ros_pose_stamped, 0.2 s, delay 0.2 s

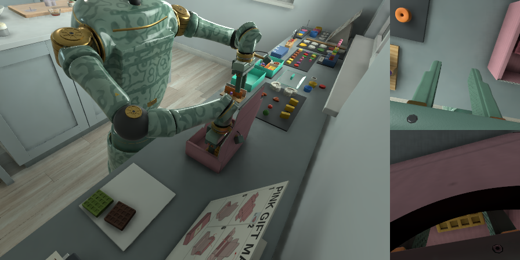R 525 -37 797, 0 2 -100, -2 -100 -2, 57. L 468 220 941, 10 -1 -100, 0 -100 1, 35. Base. Camera 732 -547 1389, -38 63 -67, 81 58 8
right_pose: {position: {x: 0.5248, y: -0.0366, z: 0.7967}, orientation: {x: -1.000, y: 0.010, z: -0.002, w: 0.008}}
right_gripper: {position: 0.0573}
left_pose: {position: {x: 0.4684, y: 0.2205, z: 0.9412}, orientation: {x: 0.999, y: 0.000, z: 0.049, w: 0.005}}
left_gripper: {position: 0.0355}
base: {forward: 0.0000, left: 0.0000, turn_left: 0.000}

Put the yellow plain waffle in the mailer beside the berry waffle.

right_pose: {position: {x: 0.5250, y: -0.0372, z: 0.7980}, orientation: {x: -1.000, y: 0.010, z: -0.002, w: 0.007}}
right_gripper: {position: 0.0568}
left_pose: {position: {x: 0.4683, y: 0.2203, z: 0.9414}, orientation: {x: 0.999, y: 0.000, z: 0.049, w: 0.005}}
